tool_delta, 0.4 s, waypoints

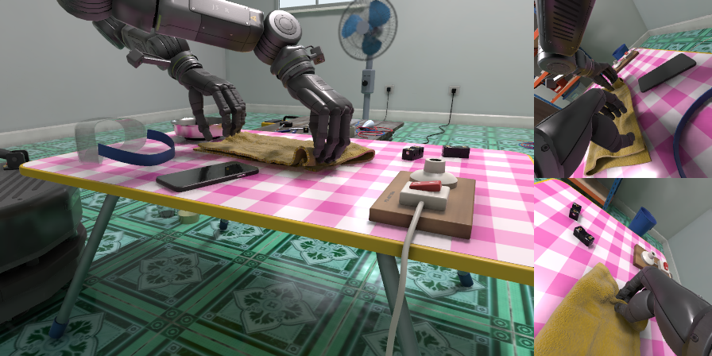R 107 142 627, 1 100 0, 75 -1 -66, 3, tips 14 34 125, 21 51 126, 3 52 125, -13 47 122, -27 49 109. L -99 119 727, 20 97 -16, -77 26 59, 40, tips 15 -19 124, 21 -74 125, 4 -74 125, -13 -74 122, -28 -77 109. Camera 492, 0 28 96, 100 1 0

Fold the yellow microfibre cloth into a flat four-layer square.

R498498504501500500497t505535484i498481491m501492496r500500500l500500500 L500500517500500500501t500500500m500500500r500500500l500500500
